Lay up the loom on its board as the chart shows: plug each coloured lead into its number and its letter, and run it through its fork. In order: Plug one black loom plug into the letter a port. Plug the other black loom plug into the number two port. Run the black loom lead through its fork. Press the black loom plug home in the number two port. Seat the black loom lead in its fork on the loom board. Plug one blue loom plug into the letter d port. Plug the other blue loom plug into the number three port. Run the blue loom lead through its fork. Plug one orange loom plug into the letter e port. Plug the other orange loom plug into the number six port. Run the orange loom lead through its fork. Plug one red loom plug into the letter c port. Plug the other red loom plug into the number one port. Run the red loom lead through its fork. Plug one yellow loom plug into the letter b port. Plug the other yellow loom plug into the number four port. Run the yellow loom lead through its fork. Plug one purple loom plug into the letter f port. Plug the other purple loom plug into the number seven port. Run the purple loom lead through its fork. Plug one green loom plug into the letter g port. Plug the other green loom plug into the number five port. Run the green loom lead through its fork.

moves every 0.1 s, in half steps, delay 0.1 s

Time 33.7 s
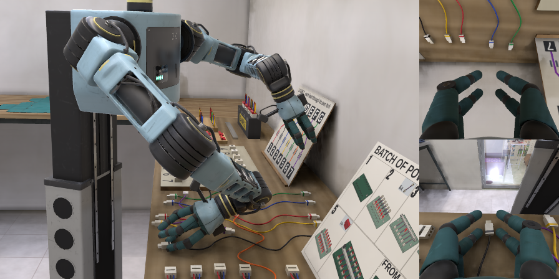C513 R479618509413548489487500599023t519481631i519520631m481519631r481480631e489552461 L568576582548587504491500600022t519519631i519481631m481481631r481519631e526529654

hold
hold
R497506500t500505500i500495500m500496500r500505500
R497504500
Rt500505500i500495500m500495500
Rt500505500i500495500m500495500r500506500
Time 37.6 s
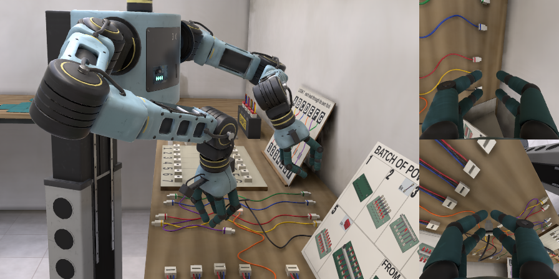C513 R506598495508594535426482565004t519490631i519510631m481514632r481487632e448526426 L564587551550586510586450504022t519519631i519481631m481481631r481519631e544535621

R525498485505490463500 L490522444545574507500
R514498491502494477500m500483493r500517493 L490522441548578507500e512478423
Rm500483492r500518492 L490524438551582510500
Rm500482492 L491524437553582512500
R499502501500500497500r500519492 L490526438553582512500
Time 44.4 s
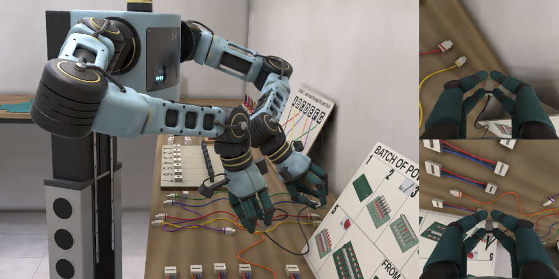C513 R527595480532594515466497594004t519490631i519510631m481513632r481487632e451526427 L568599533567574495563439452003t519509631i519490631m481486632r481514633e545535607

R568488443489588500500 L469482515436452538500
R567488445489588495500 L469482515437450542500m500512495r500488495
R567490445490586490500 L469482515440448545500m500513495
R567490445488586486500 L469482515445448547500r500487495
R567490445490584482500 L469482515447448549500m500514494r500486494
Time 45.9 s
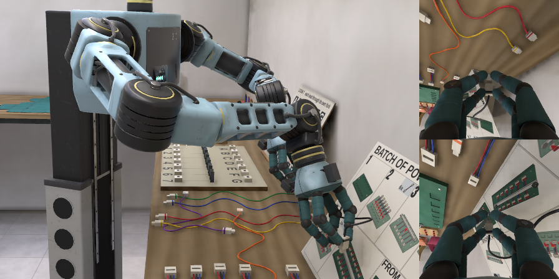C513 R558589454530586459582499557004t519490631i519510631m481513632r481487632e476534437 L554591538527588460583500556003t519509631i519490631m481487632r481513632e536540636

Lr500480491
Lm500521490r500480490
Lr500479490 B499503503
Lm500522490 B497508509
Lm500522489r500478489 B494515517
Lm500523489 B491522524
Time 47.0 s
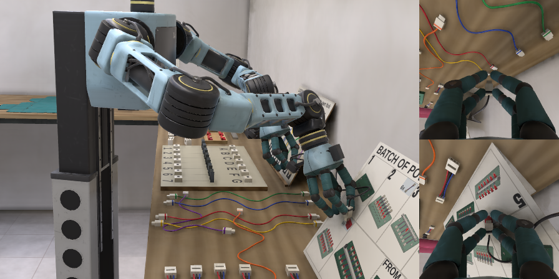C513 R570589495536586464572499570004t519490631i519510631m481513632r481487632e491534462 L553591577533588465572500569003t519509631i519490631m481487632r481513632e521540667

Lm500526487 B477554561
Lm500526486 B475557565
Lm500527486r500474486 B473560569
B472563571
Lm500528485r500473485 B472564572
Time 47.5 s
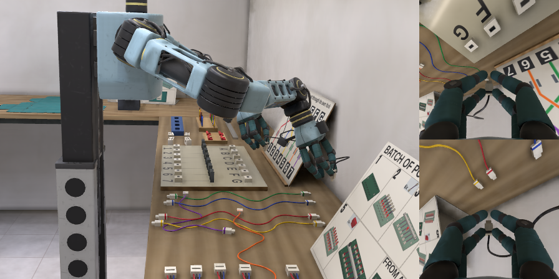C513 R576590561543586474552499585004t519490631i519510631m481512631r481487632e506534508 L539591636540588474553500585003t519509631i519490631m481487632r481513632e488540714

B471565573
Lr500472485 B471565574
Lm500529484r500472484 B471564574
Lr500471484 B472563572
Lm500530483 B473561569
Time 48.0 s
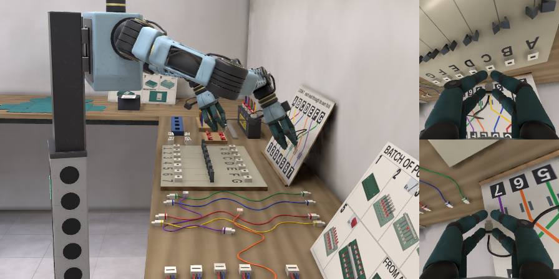C513 R562589635549586487527499596004t519490631i519510631m481512631r481487632e511534565 L506591698546588486528500596003t519509631i519490631m481487632r481513632e435540758

B474559566
Lm500531482r500470483 B476555563
B478551558
Lr500469482 B480547553
L501500496m500532481 B482543547
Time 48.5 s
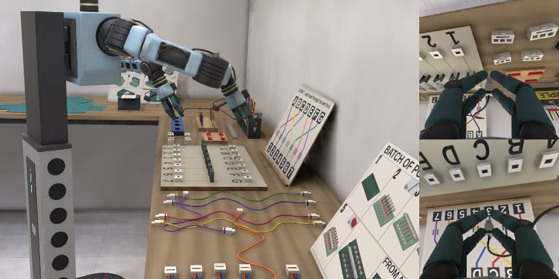C513 R535589694551586499503499600004t519490631i519510631m481512631r481487632e501534614 L465591741548588498504500600003t519509631i519490631m481487632r481513632e381540783

B485537541
Lm500533480r500468481 B488531535
B490524528
Lm500534480 B493518520
Lm500534479r500467480 B496511512
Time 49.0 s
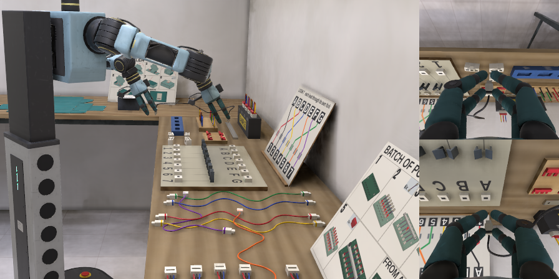C513 R513589723550586506489499599004t519490631i519510631m481512631r481487632e489534642 L438591761548588504491500600003t519509631i519490631m481487632r481513632e345540792

hold
Lm500535478r500466479
hold
hold
Lm500536477r500465478
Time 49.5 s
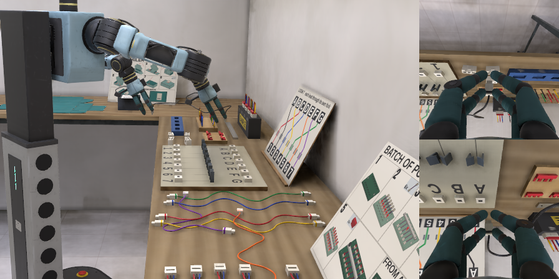C513 R511589726550586507488499599004t519490631i519510631m481512631r481487632e487534646 L436591762548588505489500599003t519509631i519490631m481487632r481513632e340540792

hold
Lr500464477
Lm500537476
hold
Lr500463476
hold
Lm500537475r500463475
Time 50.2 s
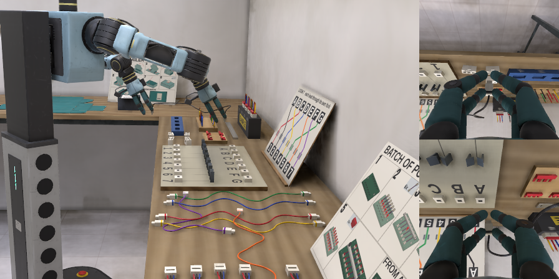C513 R511589726550586507488499599004t519490631i519510631m481512631r481487632e487534646 L435591762548588505489500599003t519509631i519490631m481487632r481513632e340540792

hold
R503508497 L501502496
R510518490 L507502493
R522536483500502500500 L515502487500502497500
R533556474501504501500 L524502481501502496500
R538562472503506500500 L526502478501504496500
R532554475 L522502483
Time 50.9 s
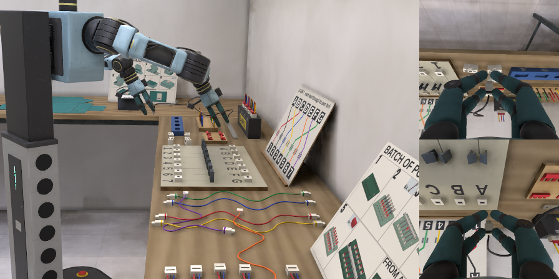C513 R515595724550586506489499599004t519490631i519510631m481512631r481487632e487535645 L438591760549587505490500599003t519509631i519490631m481487632r481513632e343541792

R522536483 L515500487500502497500
hold
hold
R499502499
hold
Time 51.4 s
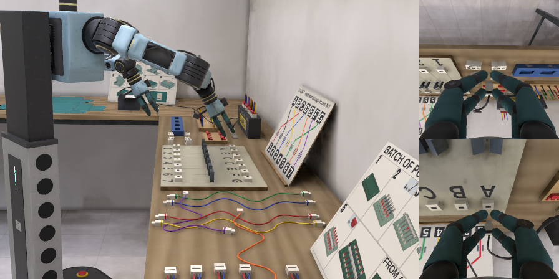C513 R519602720550586506491498600004t519490631i519510631m481512631r481487632e486537643 L441591758550586504491500600003t519509631i519490631m481487632r481513632e346542791

hold
hold
R499500499
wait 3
R499514499499502501500
R497526500497502500500
R497536500497502500500
R497536500497502500500
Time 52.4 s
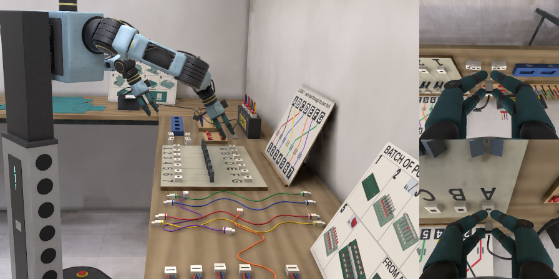C513 R519605720550587505492499600004t519490631i519510631m481512631r481487632e486538643 L441591758550586504491500600003t519509631i519490631m481487632r481513632e346542791

R499532499
R499528499
R499522499
R499518499
R499514499
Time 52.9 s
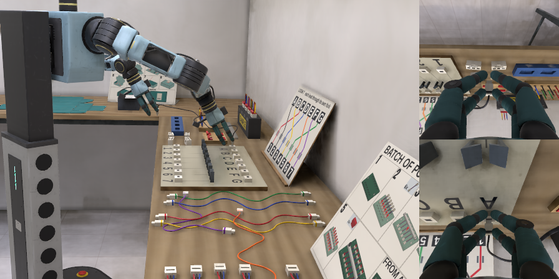C513 R519611720550587503493500600004t519490631i519510631m481512631r481487632e485541646 L441591758550586504491500600003t519509631i519490631m481487632r481513632e346542791

R499512499
R499514499
R500518500
R500522500
R501524499
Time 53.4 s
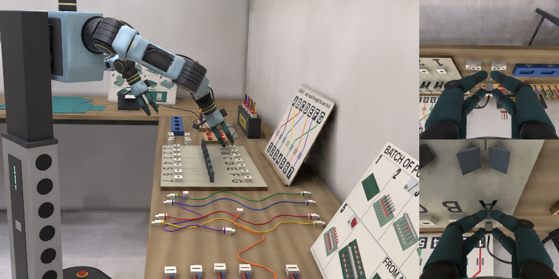C513 R519613720550586504493500600004t519490631i519510631m481512631r481487632e484541646 L441591758550586504491500600003t519509631i519490631m481487632r481513632e346542791

R501522499
hold
hold
Rm500464476
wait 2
R500504497
R500496497
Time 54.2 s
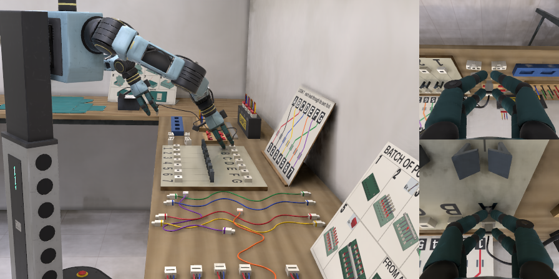C513 R519614720551586504493500600004t519490631i519510631m481511631r481486632e484542647 L441591758550586504491500600003t519509631i519490631m481487632r481513632e346542791

R501496499m500464477
hold
hold
hold
hold
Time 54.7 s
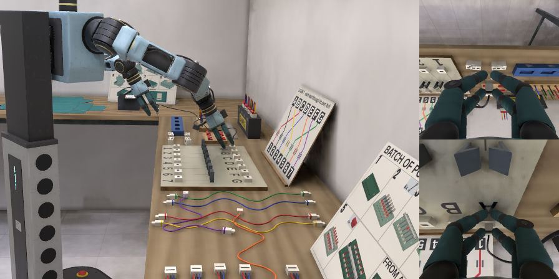C513 R519614720550587504493500600004t519490631i519510631m481512631r481486632e484542646 L441591758550586504491500600003t519509631i519490631m481487632r481513632e346542791

R499504499t500488500i500512500m500475482r500527480
R499508499t500482500i500518500m500482485r500520484
Rm500486487r500517486
Rm500488490r500514489
Rt500497500m500490493r500511492
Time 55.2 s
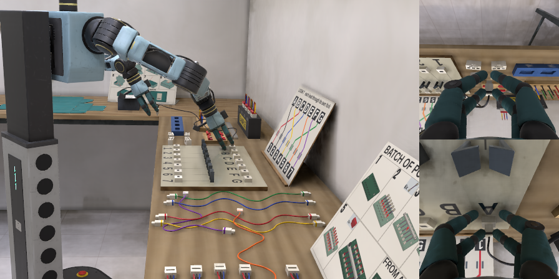C513 R520615720550587504493500600035t519474631i519525631m481513627r481487628e484542646 L441591758550586504491500600003t519509631i519490631m481487632r481513632e346542791

Rt500498500m500492495r500509494
Ri500502500m500494496r500506496
Rt500497500i500503500m500497498r500504498
Rm500499499r500502499
Rm500501500r500499500
Ri500500501m500504501r500497501
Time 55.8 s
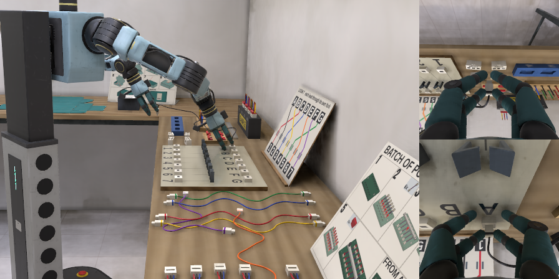C513 R520615720550587504493500600041t518471631i519528631m481515626r481486626e484542646 L441591758550586504491500600003t519509631i519490631m481487632r481513632e346542791

Rt500501500i500499500m500506502r500494502
Rm500509504r500492503
Rm500509504r500490504
Rm500507503r500492503
Rm500505501
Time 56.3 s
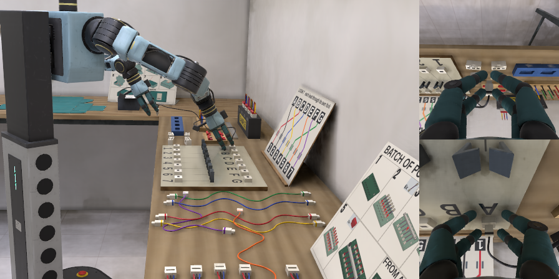C513 R519615720550587504493500600040t518472631i519528631m481523630r481477629e484542646 L441591758550586504491500600003t519509631i519490631m481487632r481513632e346542791

hold
hold
R484488499r500499500
R467472497
R449452496e510480487 L497502500
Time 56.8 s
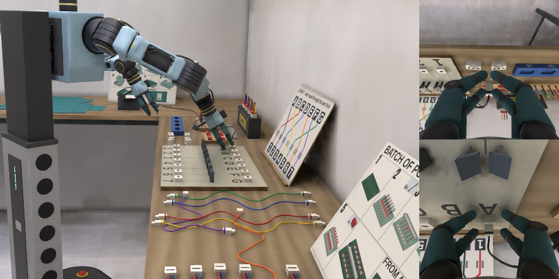C513 R518613720550587504493500600040t518472631i519528631m481528631r481473631e484542646 L441591758550586504491500600003t519509631i519490631m481487632r481513632e346542791

R432440496502504504500 L494502500
R414434501505516518500 L489502503
R398432505509528531500 L483500506
R388428510512538542500 L478500509
R381428511511544546500 L476500510
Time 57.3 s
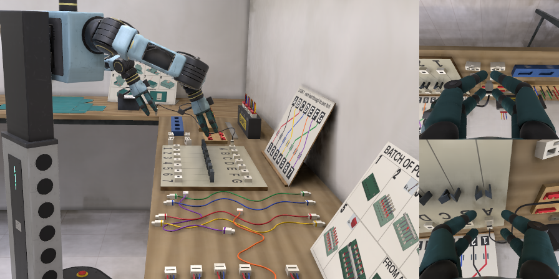C513 R501600720540592503503495600040t518472631i519528631m481528631r481472631e485539643 L440591759550586504491500600003t519509631i519490631m481487632r481513632e345542791

R379428511508546549500 L473502511
R381430511505546549500 L475502512
R396438508502542544500 L478502509
R414450506501534537500 L482502507
R446470504501522523500 L489502503
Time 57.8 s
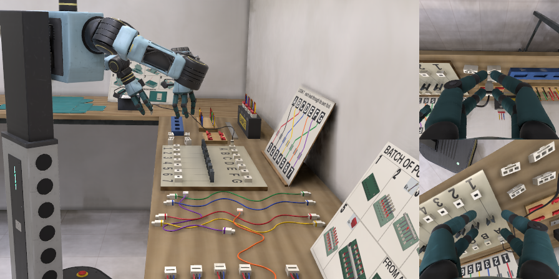C513 R476585722508600500537497593040t518472631i519528631m481528631r481472631e485539647 L435591761550586504491500600003t519509631i519490631m481487632r481513632e339540792

R473486502
R492498500499504504500
L499500499
hold
hold
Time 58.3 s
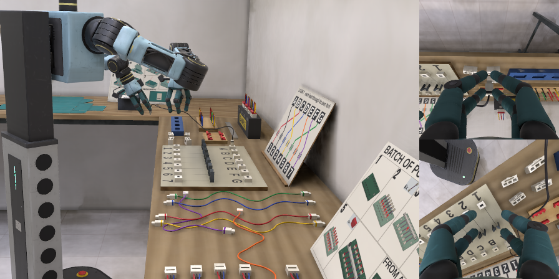C513 R471582723500600500544500590040t518472631i519528631m481528631r481472631e485540649 L434591762550586504491500600003t519509631i519490631m481487632r481513632e337540792

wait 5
R498500517500492503500
R497500538502482504500
R496500574502468507500
R497500602503456511500
R494502619505450513500
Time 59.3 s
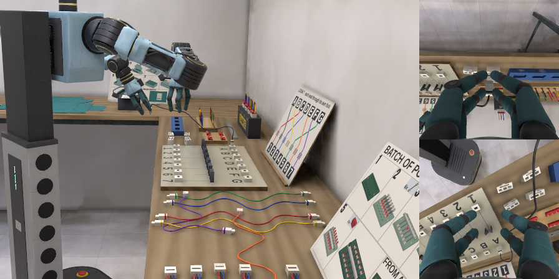C513 R471582731497600500532501595040t518472631i519528631m481528631r481472631e484540655 L434591762550586504491500600003t519509631i519490631m481487632r481513632e337540792

R494506619506450511500
R494518591506460508500
R493528560506474506500
R494532530504486501500
R495528511e495502509
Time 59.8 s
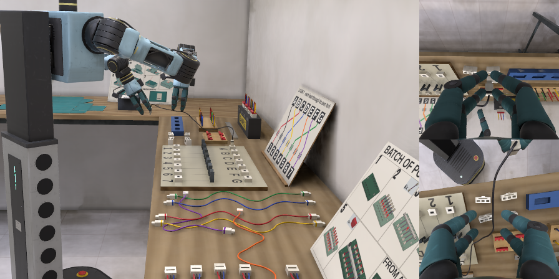C513 R469585752488599499503501600040t518472631i519528631m481528631r481472631e477538675 L434591762550586504491500600003t519509631i519490631m481487632r481513632e337540792

R497520503
hold
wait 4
R500500497
hold
R500500497
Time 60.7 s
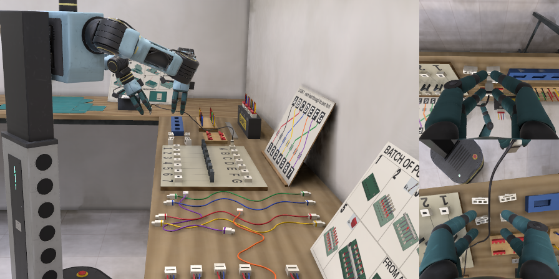C513 R469588753489599500501500600040t518472631i519528631m481528631r481472631e477538677 L434591762550586504491500600003t519509631i519490631m481487632r481513632e337540792

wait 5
R499502499t500505500i500495500m500495500r500505500
R500504500501500501500
Rt500505500r500505500
Rt500501500i500499500m500499500r500501500
R499502499t500505499i500492498m500491498r500509498
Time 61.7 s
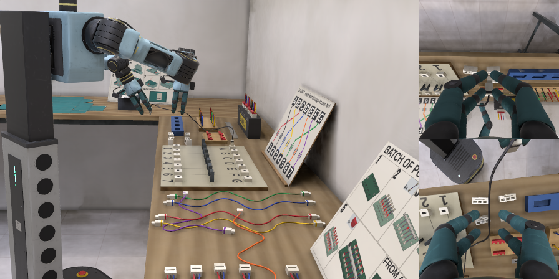C513 R469589753488599501501500600030t518477631i519523631m481524631r481477631e477538676 L434591762550586504491500600003t519509631i519490631m481487632r481513632e337540792

Rt500502500i500498500m500497500r500502500
Rt500505499i500492498m500492498r500508498
Rt500506501i500494501m500493501r500507501
Rt500514499i500490499m500490499r500510498
Rt500515498i500490498m500490498r500510498
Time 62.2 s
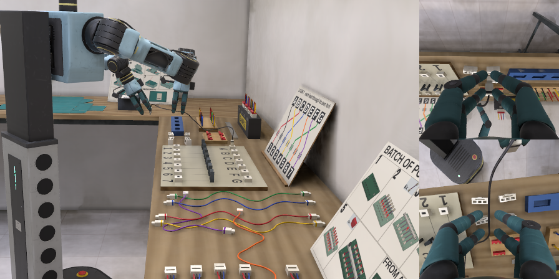C513 R469589753488599501501499600015t518484631i519516630m481515630r481485630e477538676 L434591762550586504491500600003t519509631i519490631m481487632r481513632e337540792

Ri500489497m500489497r500511497
Ri500490497m500491497r500509497
Rr500507498
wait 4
R507504481 L508502480
R519508463500498497500 L520506456
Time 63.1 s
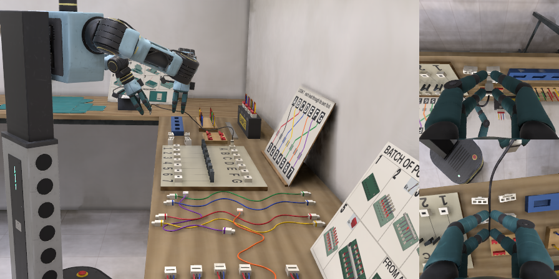C513 R469589753488599501501499600000t518493630i519510630m481509630r481492630e477538676 L434591762550586504491500600003t519509631i519490631m481487632r481513632e337540792

R534514433498496496500 L539508418
R547518410500494494500 L554510388501500499500
R554520394500494494500 L565510371
R557522388500494494500 L566510364500498497500
R558522387498494493500 L566512364
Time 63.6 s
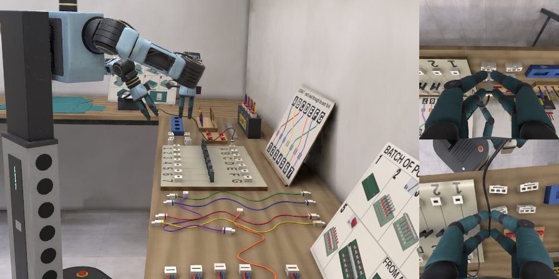C513 R478592737492600501498499600000t518493630i519509630m481509630r481492630e482540662 L444593742550586505491500600003t519509631i519490631m481487632r481513632e353548787

R558522387498494493500 L565512363
R558522387498494493500e510480394 L565512363500500497500
R557524388498494493500 L565512363
R553526396498494493500 L561518373
R546530408 L553526387500500497500
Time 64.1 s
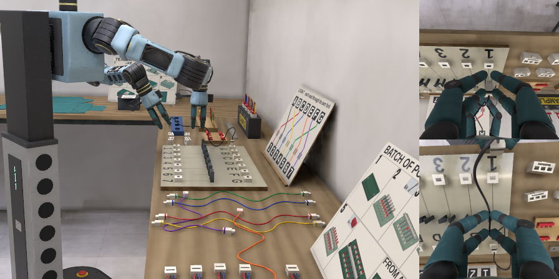C513 R491597712498600501493499600000t518493630i519509630m481509630r481492630e485538638 L459595712551586505490500600003t519509631i519490631m481487632r481513632e378555768

R532530437498498496500 L536534421
R518528464500498497500 L520536456
R505520486 L507526484
hold
hold
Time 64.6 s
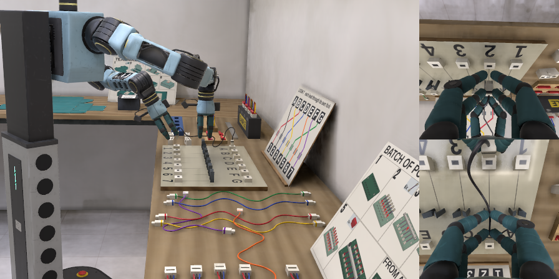C513 R497602701500600501491499600000t518493630i519509630m481509630r481492630e484536627 L466601699552585506490500600003t519509631i519490631m481487632r481513632e387557753

L497502500
hold
hold
hold
hold
R496500502
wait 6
R497522500 L499508499
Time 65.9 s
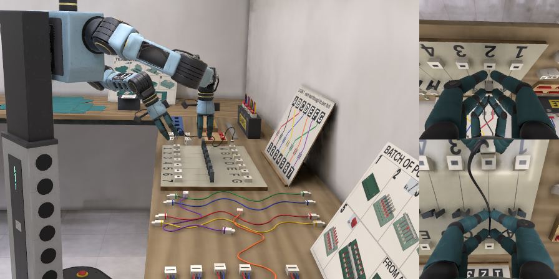C513 R497602701500600501491499600000t518493630i519509630m481509630r481492630e484536627 L466602699552585505490500600003t519509631i519490631m481487632r481513632e387557753

R497542500 L500516500
R497556500499500499500 L500524500499500501500
R497558500 L499526501
R497552500 L497526500
R497544497 L497524500
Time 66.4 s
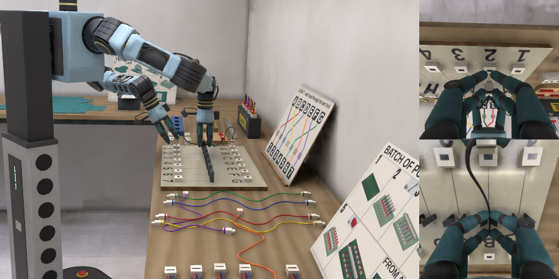C513 R497612702500600500491500600000t518493630i519509630m481509630r481492630e483539629 L466605699551586505490500600003t519509631i519490631m481487632r481513632e387558753

R498530496500500500500 L497520500
R497520494 L499516499500500500500
R498512493 L497512500
R498506490 L497510500
hold
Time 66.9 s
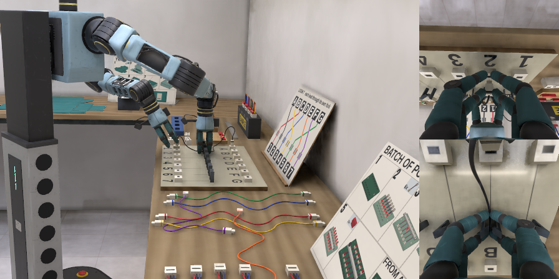C513 R497617701500600500491500600000t518493630i519509630m481509630r481492630e483541629 L466609699551586505490500600003t519509631i519490631m481487632r481513632e386559752

Rt500508497
Rt501511495
Rt501515493
Rt501517491
Rt501519489
Rt500509495i500487495 L499504499
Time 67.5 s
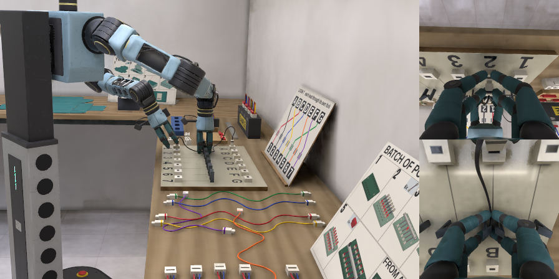C513 R497617700500600500491500600000t519496630i519511630m481509630r481492630e482541628 L466610699551586505490500600003t519509631i519490631m481487632r481513632e386559752

Rt500504498 L500508500
Rt500502498 L499512499
Rt500502499 L497514500
L497514500
L497514500
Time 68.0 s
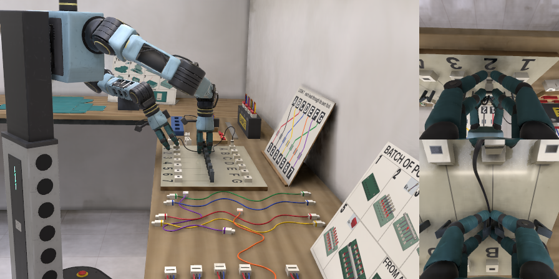C513 R497617700500600500491500600000t519494630i519509630m481509630r481492630e482541628 L467612699551586505490500600003t519509631i519490631m481487632r481513632e386559751

L497516500
L499520501m500537475
L500526500
L501530501
hold
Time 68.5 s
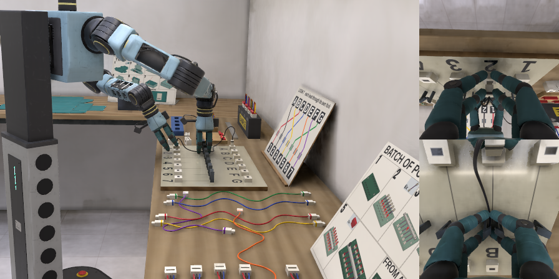C513 R497617700500600500491500600000t519494630i519509630m481509630r481492630e482541628 L466612698553585505490501600003t519509631i519490631m481488631r481513632e385560751

hold
Rt500506497 Lm500536476
Rt500508496 Lt500499500i500503499m500516493r500482492
Rt500505498 Lt500496498i500508497m500513495r500486494
Rt500504498 Lt500495498i500509497m500511496r500487495
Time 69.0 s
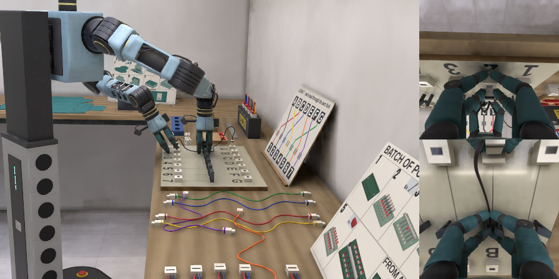C513 R497617700500600500491500600000t519494630i519509630m481509630r481492630e482541628 L466615699552585505490501600001t518509630i519491630m481488631r481514632e385560751

Li500506497r500488495
Li500504498m500511496
L499508501t500503502i500496502m500503500r500495500
L499498501r500494499
L499486501m500504500r500493499
L500476500t500503501i500497501m500506498r500492498
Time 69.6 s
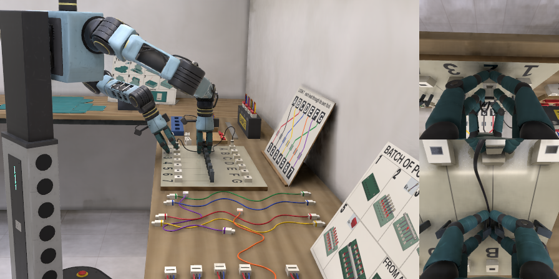C513 R497617700500600500491500600000t519493630i519509630m481509630r481492630e482541628 L466615699551586505490501600000t518508630i519492630m481486632r481515632e385560751

L500474500t500501500i500499500m500507498r500492498
Ri500488494 L499482499m500508497r500491497
L497492500m500509497
Lm500510496r500490496
Lm500511496
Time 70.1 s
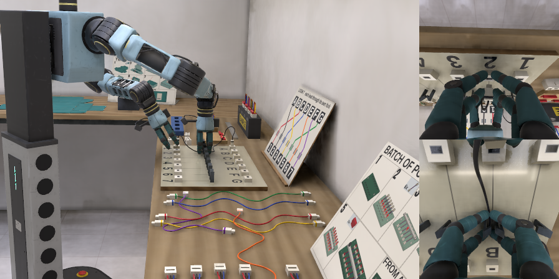C513 R497617700500600500491500600000t519493630i519508630m481509630r481492630e482541628 L467610699551586505490500600004t518510631i519490631m481486633r481514633e386559752

Lr500489496
Lm500512495e507492504
Lm500513495r500488495e516482510
L499500499m500513494r500487495e522470515
L499500499500500503500m500514494e524468512
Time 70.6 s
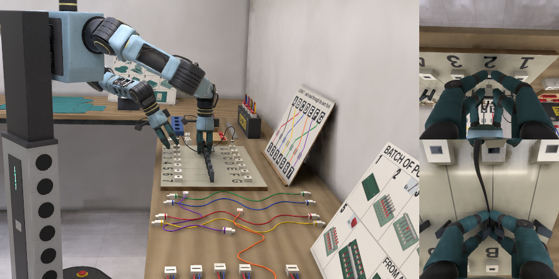C513 R497617700500600500491500600000t519493630i519508630m481509630r481492630e482541628 L467610699551586505490500600004t518510631i519490631m481486632r481513632e387558752

L499498501499500510500m500515494r500486494e521472504
L499496501498500520500m500515494
L499494501496500524500m500516493r500485493
L500494500495500526500
L500494500496500524500m500517493r500484493
